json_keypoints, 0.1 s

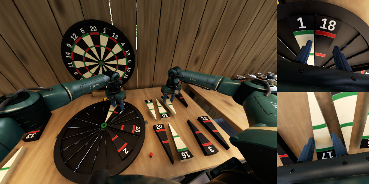R 494 -389 850, 0 0 -100, 17 99 -1, 41. L 549 -53 858, 2 -2 -100, -71 -70 0, 52. Base. Camera 112 -30 1274, 76 -28 -59, -34 -94 0
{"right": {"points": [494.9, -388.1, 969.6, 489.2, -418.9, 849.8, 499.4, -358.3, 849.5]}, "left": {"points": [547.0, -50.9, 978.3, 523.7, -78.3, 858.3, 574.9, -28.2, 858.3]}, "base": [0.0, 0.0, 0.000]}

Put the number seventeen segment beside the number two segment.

{"right": {"points": [489.6, -376.6, 1004.6, 482.0, -404.0, 884.8, 495.9, -350.2, 884.5]}, "left": {"points": [542.3, -37.5, 1000.3, 517.7, -67.1, 880.3, 571.6, -12.6, 880.3]}, "base": [-0.2, 0.1, 0.000]}
